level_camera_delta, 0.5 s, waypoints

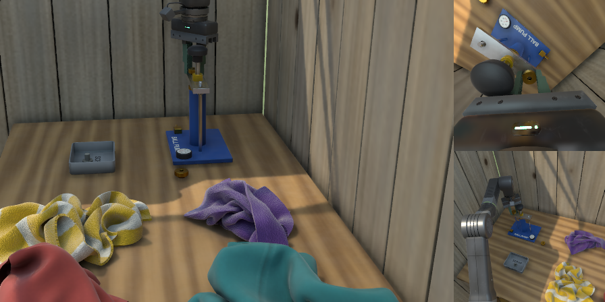R -73 388 1523, -1 100 0, -79 0 61, 27. Base. Camera 575, 1 37 93, 100 -2 0

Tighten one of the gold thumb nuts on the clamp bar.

R500500500500500500515 B500500500
